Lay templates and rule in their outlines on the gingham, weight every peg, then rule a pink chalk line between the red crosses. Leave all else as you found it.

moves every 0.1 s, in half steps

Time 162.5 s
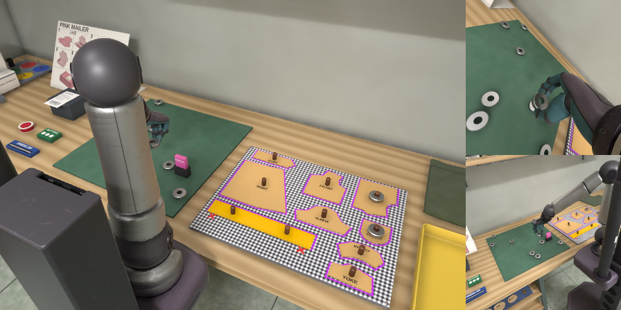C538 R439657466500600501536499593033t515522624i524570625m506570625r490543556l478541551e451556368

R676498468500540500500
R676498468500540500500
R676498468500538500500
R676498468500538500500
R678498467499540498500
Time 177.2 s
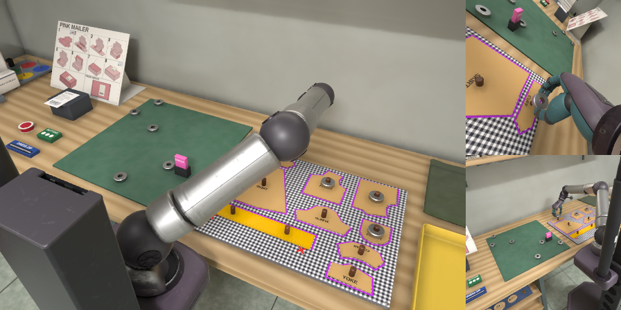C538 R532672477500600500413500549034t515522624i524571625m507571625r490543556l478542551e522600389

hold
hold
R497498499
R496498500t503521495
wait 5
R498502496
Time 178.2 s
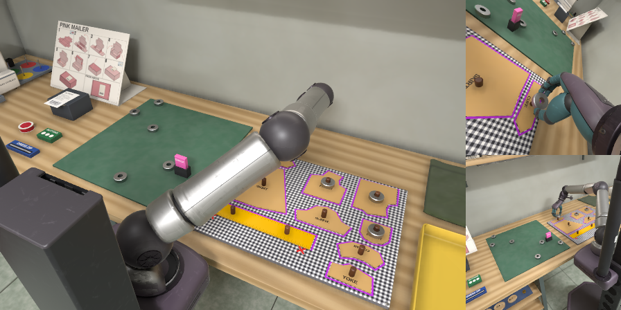C538 R532672477500600500413500549034t516522624i524571625m507571625r490543556l478542551e522600389

R498506496
R498510496
R499512498
R499512498
R497512499
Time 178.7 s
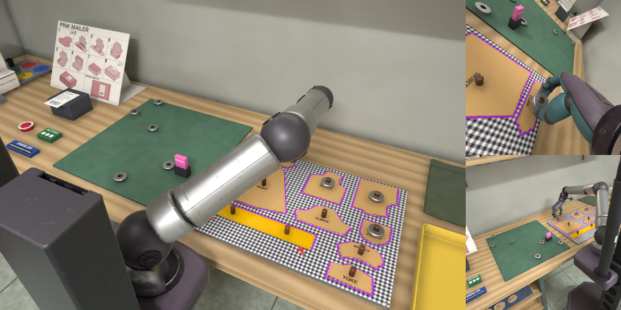C538 R532674477500600500413500549034t516522624i524571625m507571625r490543556l478542551e522600389

R497512499
R497512499
R499514498
R499514498
R499512498
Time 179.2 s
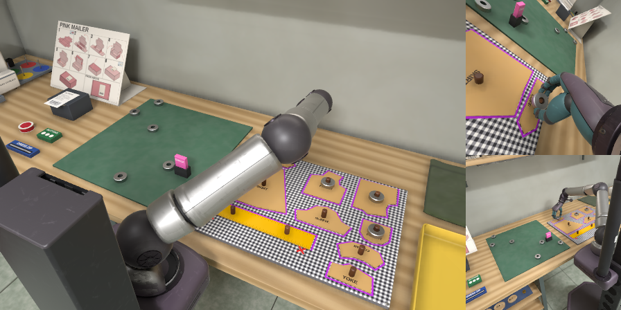C538 R532677477500600500413500549034t516522624i524571625m507571625r490543556l478542551e523602389

R499512498
R499512498
R499512498
R499512498t501520495m499490497
R499510498
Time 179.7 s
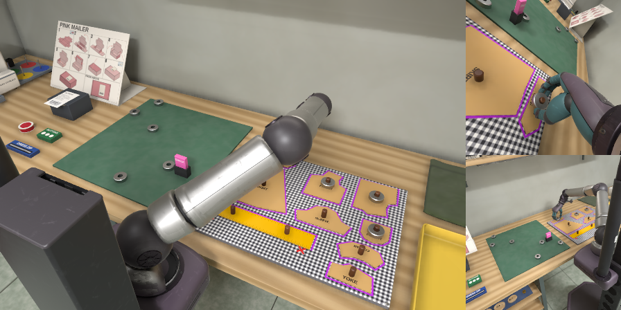C538 R532680477500600500413500549034t516522624i524571625m506571625r490543556l478542551e524603389

hold
hold
R497500499
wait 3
R499500498t500516497i499492498m500492498
R499502498t500505499i500497499m500497499
R499500498t500499500i500501500m500501500
R499494498t500497500i500504500m500503500
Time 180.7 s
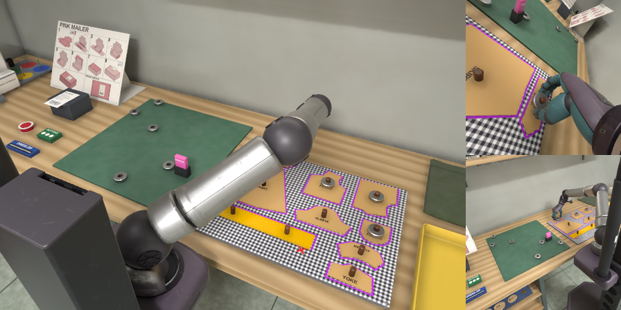C538 R532681477500600500413500549036t516520624i524571625m506571625r490543556l478542551e524603389

R494474496500498500500t500496500i500505500m500505500
R483448497500494500500t500488500i500513500m500513500r500498504l500498504
R455422495500484500500t500491500i500510500m500511500l500499503
R425404493500474500500m500507500r500498507l501498506
R387398489500460500500r500500504
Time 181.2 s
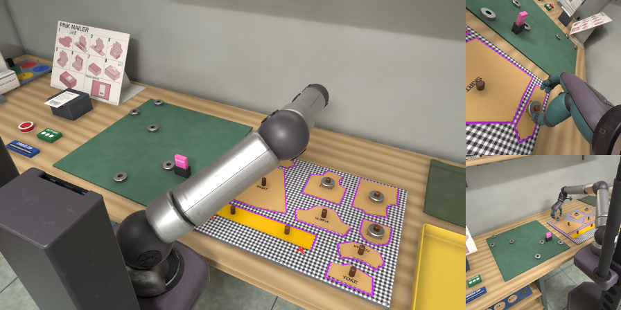C538 R527671476500600500410500543059t515510624i524584625m506584625r490541560l478540554e521598389

R359404486500450500500r500500502l500500503
R340428484500442500500r500500502l500500502
R331454484500438500500l500500502
R328478483500438500500r500500502e468476525
R327490481500438500500r500500502
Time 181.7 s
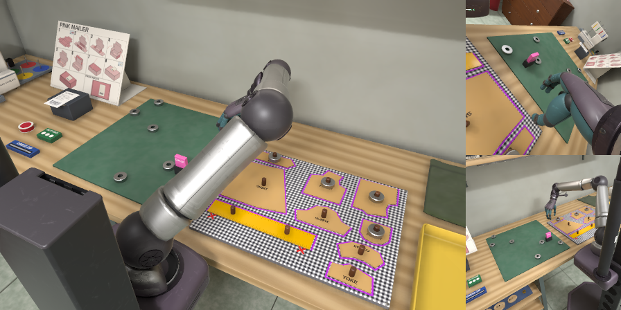C538 R497658474500600500400500507060t515509624i524584625m506584625r490541564l478539559e512588390

R327496481500438500500
R327500481498438501500r500499501
R327512481498438501500
R332528481498440501500
R350550481501446502500
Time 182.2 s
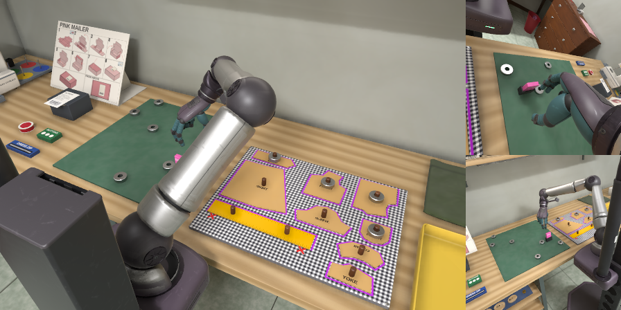C538 R463659471501600500406500465060t515509624i524584625m506584625r490540566l478539559e505587401

R374572485501454502500
R411580488501468502500
R445578492500480500500
R472560494500490500500
R488538495
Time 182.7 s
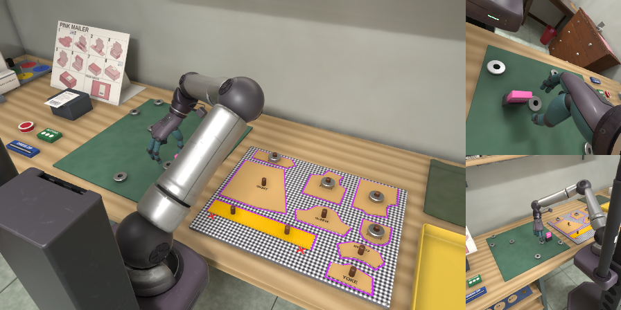C538 R445673469500600500416500445060t515509624i524584625m506584625r490540566l478539559e502593413

R496518497
R499508498
hold
hold
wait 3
R503498496
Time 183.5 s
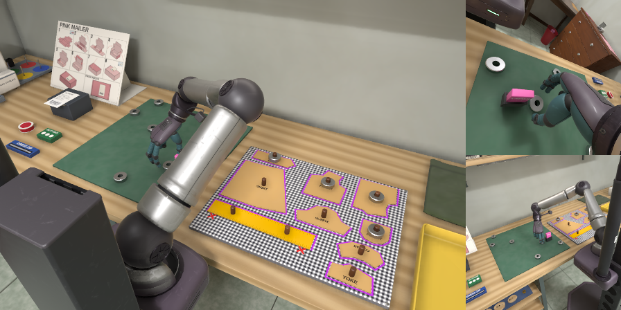C538 R444676469500600500417500445060t515509624i524584625m506584625r490540566l478539559e502594414

hold
R504498498
hold
hold
R501500497
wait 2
R499502498
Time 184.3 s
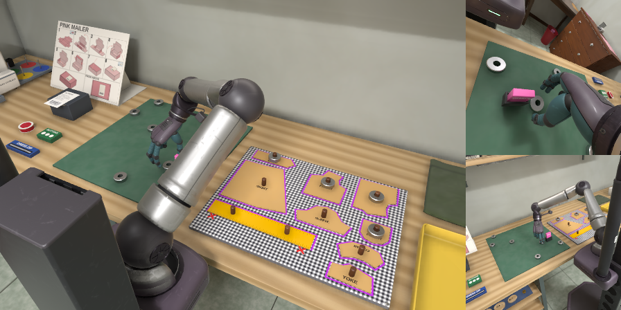C538 R445676469500600500417500445060t515509624i524584625m506584625r490540566l478539559e502594413

R499506498
R498516501
R498524501
R498530501
R497530499t500506500i500494500m500494500
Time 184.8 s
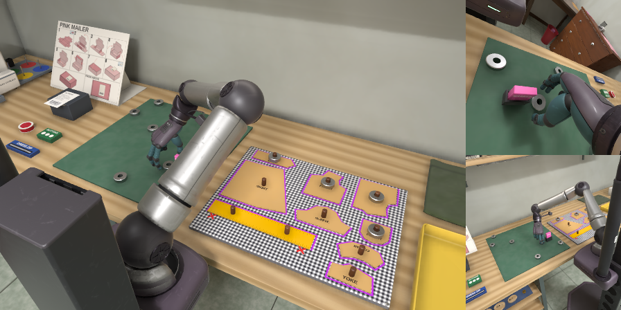C538 R445679470500600500417500445060t515509624i524584625m506584625r490540566l478539559e502596415

R499524498t500513500i500488500m500488500
R499514498i500488500m500488500
Rt499511500i500488500m500489500
Rt499504500i500495500m500495500
Rt500502499i499499499m500499499
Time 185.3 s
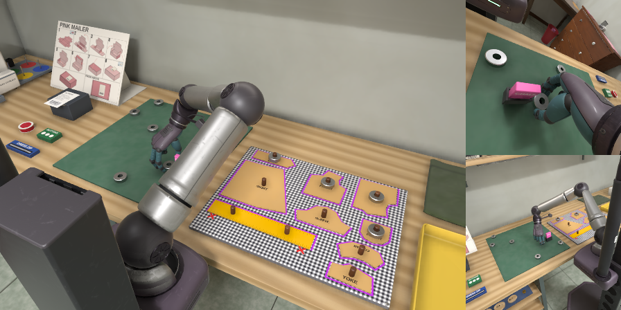C538 R444682470500600500417500445036t515520625i524571626m506571626r490540566l478539559e502597416

Rt501511497i499497499m500496498r500500498l500500498
Rt502520495i499493498m500493497r500500497
Rt502520495i499491498m500491497l501501497
Rt502520495i499489498m500489497r500500497
R501490497r500500497l501501498
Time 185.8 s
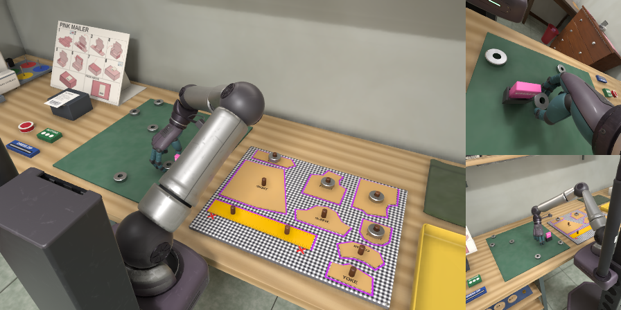C538 R444682470500600500417500445034t515522624i524571625m506571625r490540563l479540556e502597416

R501476497l500500498
R501450497t502520495m500490497r500500497l500500498
R501422497
R501402497r500501497l500501498
R507394496500504500500
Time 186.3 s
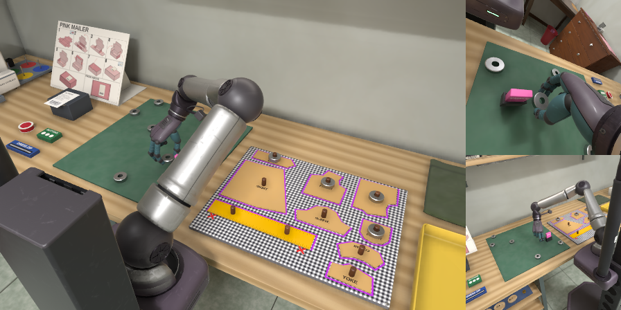C538 R444673470500600500417500445034t516522624i524571625m506571625r491540559l479541553e501593413

R524400490500514500500
R546414484500526500500r499501499l500501498
R581442473500544500500
R610466465500562500500
R632486456500576500500r500501499
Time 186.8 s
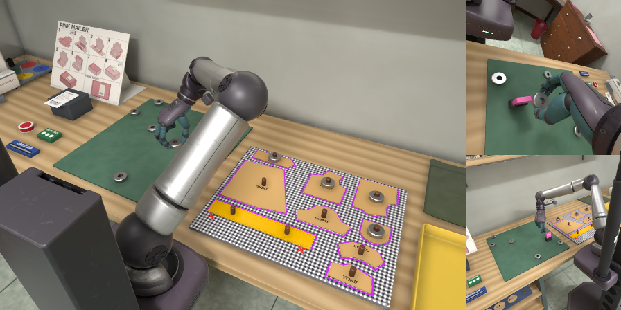C538 R455658467500600500407500463034t516522624i524571625m506571625r490542557l478542551e503583399

R643494451500582500500
R648498446500586500500e514464363
R649498444500588500500e502466369
R648500442500588500500e488468377
R646500438500588500500e473466388
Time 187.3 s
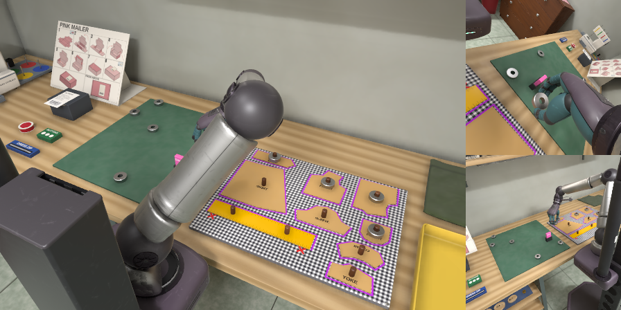C538 R484657457500600500402500520034t516522624i524571625m506571625r490542556l478542551e505576372

R641500434500588500500
R640498430500588500500
R637498425500588500500
R633498422500588500500
R631498417500588500500
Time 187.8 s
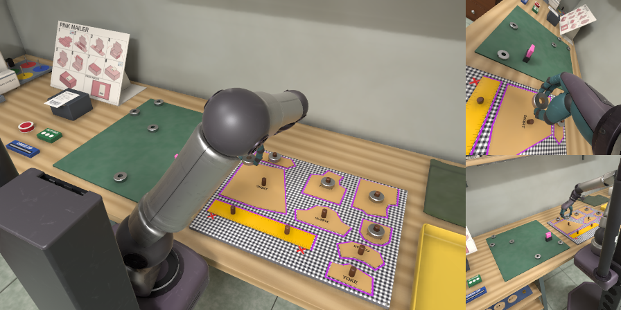C538 R511657443499600500431499572034t516522624i524571625m506571625r490542556l478542551e497570354

R626500412499588498500
R624500407499588498500
R620500404499588498500
R617498399499588498500
R615498394500588500500
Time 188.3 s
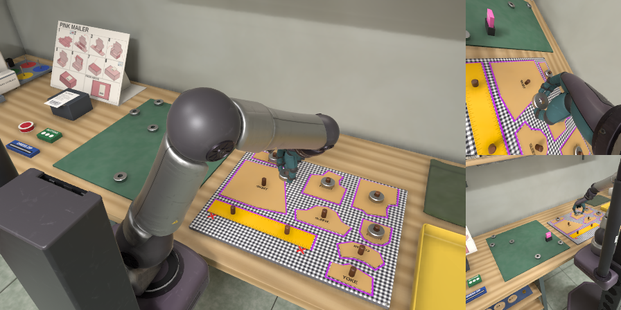C538 R536657426500600500484500599034t516522624i524571625m506571625r490542556l478542551e486565347

R613498390500588500500
R611498387499588498500
R607498384499588498500
R604500381499588498500
R601504380499586498500
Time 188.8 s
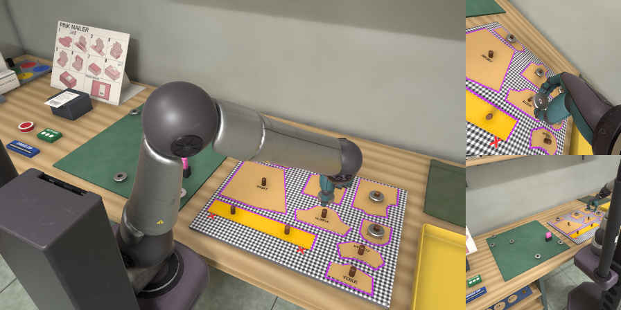C538 R558658404499600500543500590034t516522624i524571625m506571625r490542556l478542551e479562346

R598512382499584498500
R588532394499576498500
R572552411500564500500
R549566437500544500500
R530568461499528498500
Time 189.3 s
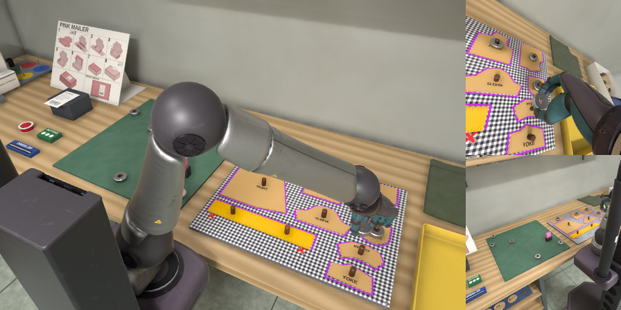C538 R574664384499600501581500559034t516522624i524571625m506571625r490542556l478542551e483564347

R513554482
R504538494
hold
hold
hold
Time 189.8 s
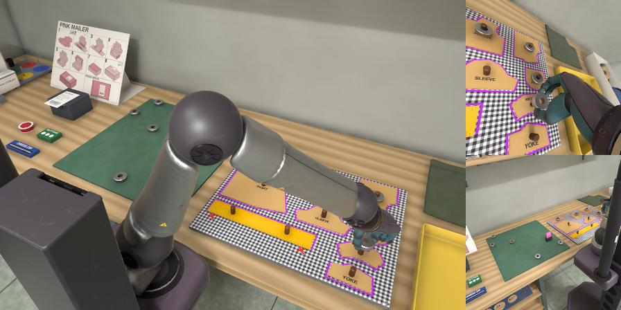C538 R576672381500600500584500554034t516522624i524571625m506571625r490542556l478542551e488566346

hold
hold
hold
hold
R496498500
hold
hold
R498498501
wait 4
R497502499
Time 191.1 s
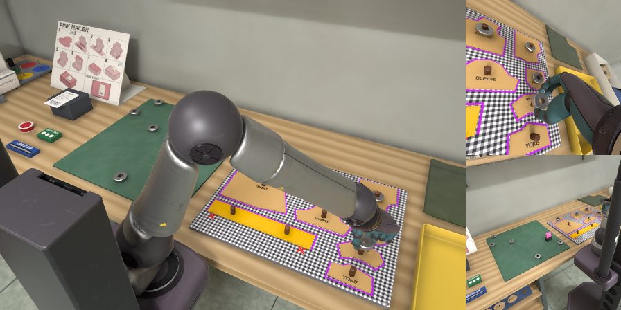C538 R576672382500600500584500554034t516522624i524571625m506571625r490542556l478542551e488566346

R496504497
R496508497
R499510498
R499512498
R497512499
